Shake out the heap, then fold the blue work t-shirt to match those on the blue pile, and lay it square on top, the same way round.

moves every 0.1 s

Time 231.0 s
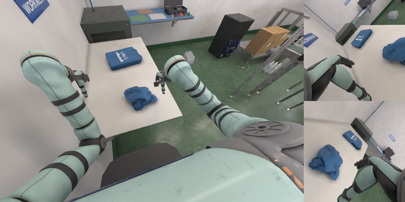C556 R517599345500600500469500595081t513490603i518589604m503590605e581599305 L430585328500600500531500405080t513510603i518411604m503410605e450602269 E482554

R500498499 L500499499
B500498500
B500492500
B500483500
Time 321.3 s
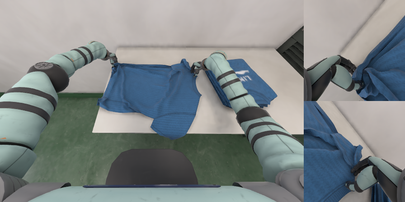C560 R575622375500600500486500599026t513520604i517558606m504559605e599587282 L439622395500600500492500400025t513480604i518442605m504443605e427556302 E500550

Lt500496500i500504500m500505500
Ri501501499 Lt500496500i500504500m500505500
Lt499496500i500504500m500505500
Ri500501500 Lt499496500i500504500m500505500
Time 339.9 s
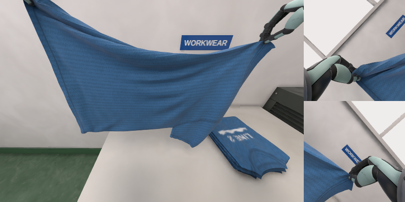C532 R587500333499587550499450587000t515538602i519547604m507544604e621536272 L431478332508582557489558419000t513466605i518457606m503462605e390505245 E500522

hold
hold
hold
hold
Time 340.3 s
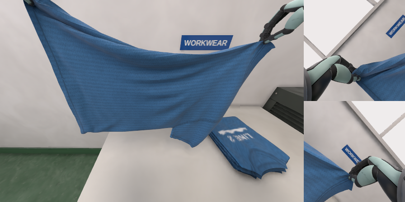C532 R588500333499587550499450587000t515538602i519547604m507544604e621536272 L431478332508582557489558419000t513466605i518457606m503462605e390505245 E500522

hold
hold
B499500500
B492500500
B481500500
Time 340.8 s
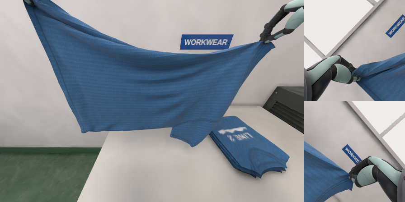C532 R587500333499587549499451587000t515538602i519547604m507544604e621536271 L431479332508582557489557419000t513466605i518457606m503462605e390505244 E500522

B469500500
L500495489 B457500500
B448500500
B442500500
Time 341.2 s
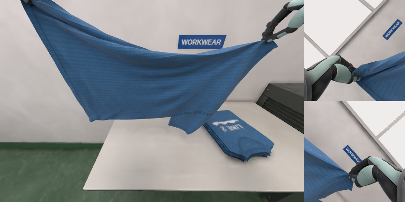C532 R588499332499587550499450587000t515538602i519547604m507544604e621535270 L431478331508582557489558419000t513466605i518457606m503462605e390505243 E500522

R500499499 B439500500
B438500500
B440500500
B445500500
